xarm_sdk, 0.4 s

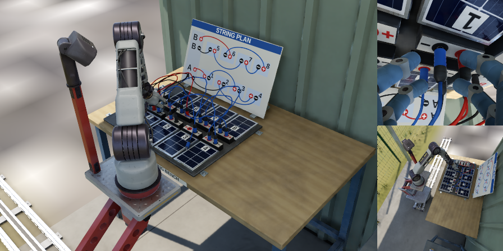R 704 463 94, 52 25 -82, -44 90 0, 43, tips 18 -29 147, 18 30 147, -18 23 146, -18 -23 146. Camera -415 -1007 1267, 55 60 -58, 71 -70 -6
arm.set_servo_cartesian([704.3, 463.3, 93.6, 179.7, 35.3, -154.3])
arm.set_gripper_position(292)
arm.move_thumb(18.4, -29.3, 146.8)
arm.move_index(18.4, 30.0, 146.9)
arm.move_middle(-18.4, 23.1, 146.1)
arm.move_ring(-18.4, -23.1, 146.4)

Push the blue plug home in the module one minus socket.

arm.set_servo_cartesian([704.5, 463.1, 95.1, 179.7, 35.2, -154.3])
arm.set_gripper_position(290)
arm.move_thumb(18.4, -29.2, 146.7)
arm.move_index(18.4, 29.9, 146.6)
arm.move_middle(-18.4, 16.0, 145.7)
arm.move_ring(-18.4, -16.5, 146.3)
